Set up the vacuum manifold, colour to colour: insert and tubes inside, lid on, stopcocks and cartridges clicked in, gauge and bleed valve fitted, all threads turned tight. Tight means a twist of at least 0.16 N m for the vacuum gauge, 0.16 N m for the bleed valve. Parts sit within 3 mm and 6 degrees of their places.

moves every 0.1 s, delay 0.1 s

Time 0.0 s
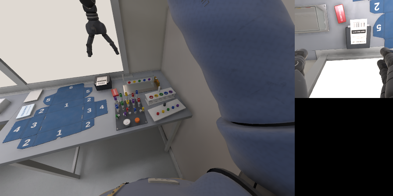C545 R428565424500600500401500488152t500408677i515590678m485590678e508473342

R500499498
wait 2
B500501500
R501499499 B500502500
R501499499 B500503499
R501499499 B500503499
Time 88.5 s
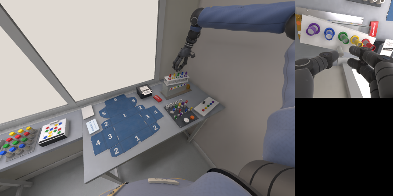C545 R570606441479598499414481452021t500478677i515523678m485519677e636510343

Ri500524502
Ri500524500
Ri500525499
Ri500520498
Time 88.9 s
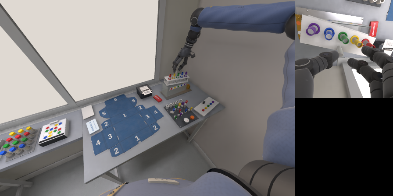C545 R570606441479598499414481452036t500478677i515552681m485519678e636510344

Ri500515499
Ri500511499
Ri500509499
Ri500509499
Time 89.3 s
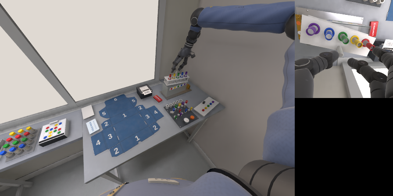C545 R570606441479598499415481452047t500478677i515575680m485519678e636510344

Ri500508499
Ri500507499
Ri500505499
R499498498501503502500
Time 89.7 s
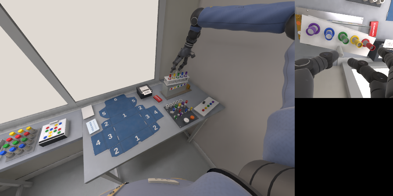C545 R570606441479598499415481452052t500478677i515585679m485519678e636510344

R500499498502508504500i500502500
R502501498504514506500
R502502498505518508500e532520481
R501501498504517509500
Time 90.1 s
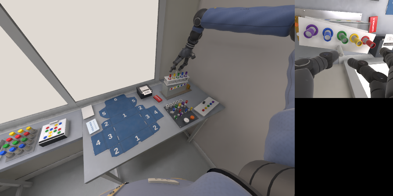C545 R570607441475597504411479460054t500478677i515589678m485519678e642514340

R500502498504514507500
R499508498503509504500
R499513498501504502500
R499512499
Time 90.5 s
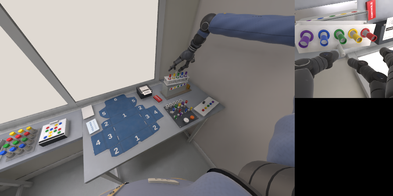C545 R570609441468594515407472478054t500478677i515589678m485519678e652520333

R499510499500500501500
hold
hold
hold
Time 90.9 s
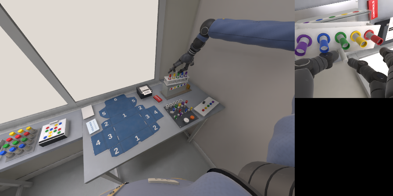C545 R570614441467593515407471479054t500478677i515589678m485519678e653523333

hold
R499499499t500512499i500502500m500489499
Rt500515498m500481493
Rt500512498m500480492
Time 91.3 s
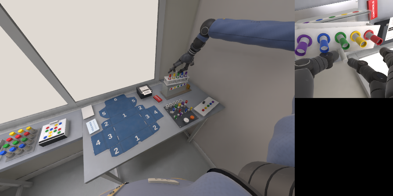C545 R570614441467593515407471479051t500480677i515589678m485518678e653523333

Rt500513496m500479490
Rt500518493
Rt500524490
Rt500527487
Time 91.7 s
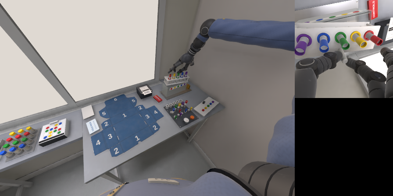C545 R570614441467593515407471479044t500486677i515591678m485515677e653523333

Rt500528486
Rt500528485
hold
hold
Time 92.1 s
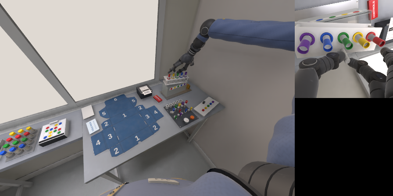C545 R570614441467593515407471479040t500493675i515591678m485519678e653523333

hold
hold
hold
hold
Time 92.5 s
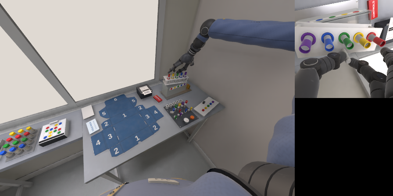C545 R570614441467593515407471479039t500495675i515591678m485521678e653523333

hold
R499495499
R500492499
R500493499500498500500
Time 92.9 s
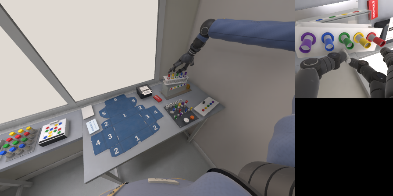C545 R570614441467593515407471479039t500495675i515591678m485521678e653523333

R501496499500496500500
R501498500499495500500
R501498500499496499500
R501498500499496499500
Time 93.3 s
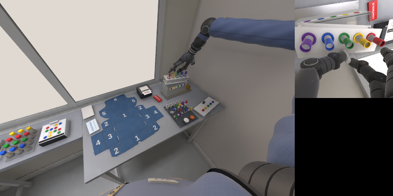C545 R571612441466593513408470474038t500495675i515591678m485521678e652523334

R501497499499497500500
R500496499499498500500
hold
hold
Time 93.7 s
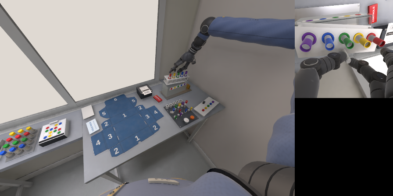C545 R572612442466594511409470471038t500495675i515591678m485521678e651522335

hold
R499499498500498500500e496498503
R499499499499496500500
R498499499499494499500
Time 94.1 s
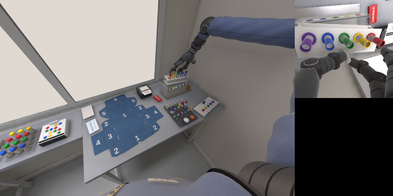C545 R572612442466594510409470470038t500495675i515591678m485521678e650521335

R497500499499493499500
R497500499499493499500
R498500498499494499500
R498499498499495499500
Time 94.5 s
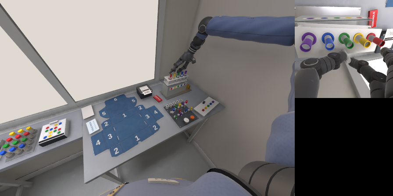C545 R571613442466594505412471462038t500495675i515591678m485521678e647519338

R498499498499496499500
R498498499499497500500
hold
hold
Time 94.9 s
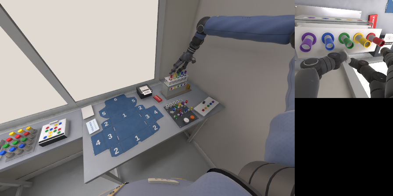C545 R571613442467594502415471457038t500495675i515591678m485521678e645519339

hold
R499500498
R499502498500500499500
R499504498
